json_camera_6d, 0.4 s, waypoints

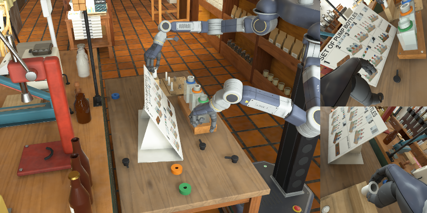R -32 -209 1697, 1 85 52, -62 42 -67, 21, tips 15 28 124, 24 65 125, 6 65 125, -10 40 64, -21 39 58. L 177 81 1237, 2 85 52, 79 31 -53, 57, tips 15 -11 124, 24 -83 126, 7 -83 126, -10 -40 66, -21 -39 60. Base. Camera 861, -2 -85 -52
{"right": {"position": [-0.032, -0.209, 1.697], "rotation": [0.786, 0.313, -0.533, -0.618, 0.416, -0.667], "gripper": 0.021, "thumb": [0.015, 0.028, 0.124], "index": [0.024, 0.065, 0.125], "middle": [0.006, 0.065, 0.125], "ring": [-0.010, 0.040, 0.064], "little": [-0.021, 0.039, 0.058]}, "left": {"position": [0.177, 0.081, 1.237], "rotation": [0.617, -0.424, 0.663, 0.787, 0.310, -0.534], "gripper": 0.057, "thumb": [0.015, -0.011, 0.124], "index": [0.024, -0.083, 0.126], "middle": [0.007, -0.083, 0.126], "ring": [-0.010, -0.040, 0.066], "little": [-0.021, -0.039, 0.060]}, "base": [0.000, 0.000, 0.000]}

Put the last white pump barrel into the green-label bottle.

{"right": {"position": [-0.031, -0.211, 1.695], "rotation": [0.786, 0.313, -0.533, -0.618, 0.416, -0.667], "gripper": 0.006, "thumb": [0.016, 0.038, 0.122], "index": [0.023, 0.060, 0.124], "middle": [0.006, 0.059, 0.123], "ring": [-0.010, 0.040, 0.060], "little": [-0.020, 0.039, 0.054]}, "left": {"position": [0.176, 0.081, 1.237], "rotation": [0.617, -0.425, 0.662, 0.787, 0.311, -0.533], "gripper": 0.058, "thumb": [0.015, -0.010, 0.124], "index": [0.024, -0.083, 0.126], "middle": [0.007, -0.083, 0.126], "ring": [-0.010, -0.040, 0.066], "little": [-0.022, -0.040, 0.059]}, "base": [0.000, 0.000, 0.000]}
